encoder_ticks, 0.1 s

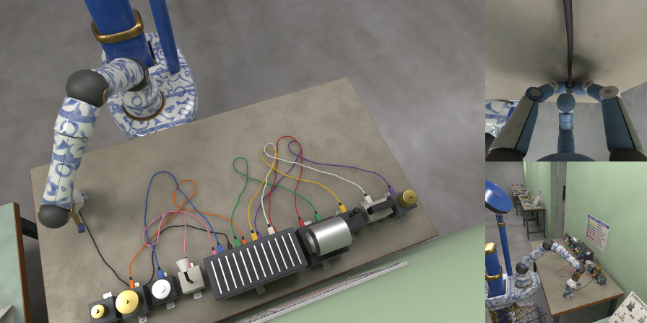R joints 19 38 -18 90 -12 78 80, 359 -290 16, -54 -8 -84, -29 -92 27, 14, tips 0 -7 146, 11 13 142, 18 -10 95. Torso joints 402. Base. Camera 857 84 1086, -37 15 -92, 34 94 2
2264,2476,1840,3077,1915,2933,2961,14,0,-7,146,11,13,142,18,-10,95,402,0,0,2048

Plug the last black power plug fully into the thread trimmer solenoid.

2258,2480,1842,3024,1921,2984,2958,0,0,5,139,-2,-4,131,17,-10,95,402,0,0,2048
